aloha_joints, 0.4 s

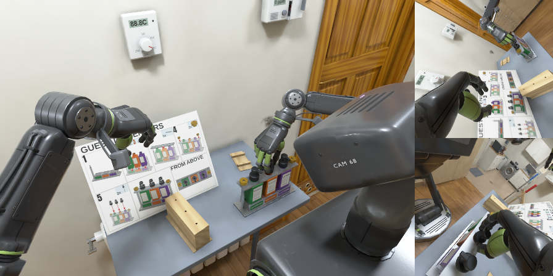R joints 95 57 -88 104 125 -74 -58, 404 -173 1057, -1 1 -100, -21 98 1, 27, tips 15 26 124, 24 68 126, 6 68 125, -10 40 66, -22 39 59. L joints 118 67 -78 108 113 -71 -29, 443 222 1268, 43 1 -90, -30 94 -14, 31, tips 15 -24 124, 24 -70 125, 6 -70 125, -10 -40 66, -21 -39 60. Torso joints 450. Base. Camera -63 295 1625, 73 -37 -58, -48 -87 -4
[2.057, 1.162, -1.362, 1.893, 1.967, -1.231, -0.511, 0.32, 0.015, -0.024, 0.124, 0.024, -0.070, 0.125, 0.006, -0.070, 0.125, -0.010, -0.040, 0.066, -0.021, -0.039, 0.060, 1.656, 0.998, -1.541, 1.823, 2.187, -1.287, -1.012, 0.28, 0.015, 0.026, 0.124, 0.024, 0.068, 0.126, 0.006, 0.068, 0.125, -0.010, 0.040, 0.066, -0.022, 0.039, 0.059, 0.450, 0.000, 0.000, 0.000]

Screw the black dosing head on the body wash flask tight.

[2.058, 1.165, -1.362, 1.895, 1.968, -1.231, -0.510, 0.33, 0.015, -0.024, 0.124, 0.023, -0.070, 0.125, 0.006, -0.069, 0.125, -0.010, -0.040, 0.066, -0.021, -0.040, 0.059, 1.619, 0.975, -1.519, 1.796, 2.192, -1.332, -1.105, 0.10, 0.017, 0.048, 0.117, 0.022, 0.057, 0.122, 0.006, 0.059, 0.121, -0.010, 0.040, 0.063, -0.020, 0.040, 0.056, 0.450, 0.000, 0.000, 0.000]
